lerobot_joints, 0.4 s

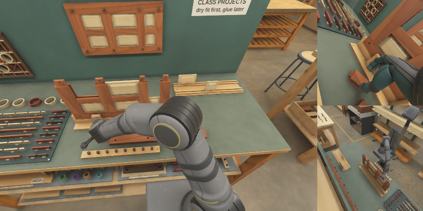R joints -34 31 23 105 88 -28 -77, 417 396 897, 15 8 -99, 88 43 17, 43, tips 12 11 105, 20 67 105, 5 67 105. Torso joints 523. Base. Head -5 48. Camera 18 153 1494, 67 -6 -74, -9 -100 0
{"j1.pos": -34.1, "j2.pos": 30.9, "j3.pos": 22.8, "j4.pos": 105.2, "j5.pos": 87.8, "j6.pos": -28.1, "j7.pos": -76.6, "grip.pos": 54, "thumb_x.pos": 12.4, "thumb_y.pos": 11.5, "thumb_z.pos": 104.5, "index_x.pos": 20.0, "index_y.pos": 67.1, "index_z.pos": 104.9, "middle_x.pos": 5.3, "middle_y.pos": 67.4, "middle_z.pos": 105.3, "t1.pos": 523.2, "forward.pos": 0.0, "left.pos": 0.0, "turn_left.pos": 0.0, "pan.pos": -5.0, "tilt.pos": 48.1}

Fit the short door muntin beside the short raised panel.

{"j1.pos": -34.5, "j2.pos": 31.9, "j3.pos": 22.2, "j4.pos": 105.7, "j5.pos": 84.2, "j6.pos": -27.0, "j7.pos": -74.0, "grip.pos": 54, "thumb_x.pos": 12.5, "thumb_y.pos": 11.8, "thumb_z.pos": 104.5, "index_x.pos": 19.9, "index_y.pos": 67.2, "index_z.pos": 104.9, "middle_x.pos": 5.3, "middle_y.pos": 67.4, "middle_z.pos": 105.2, "t1.pos": 523.1, "forward.pos": 0.0, "left.pos": -0.1, "turn_left.pos": 0.0, "pan.pos": -5.1, "tilt.pos": 48.1}
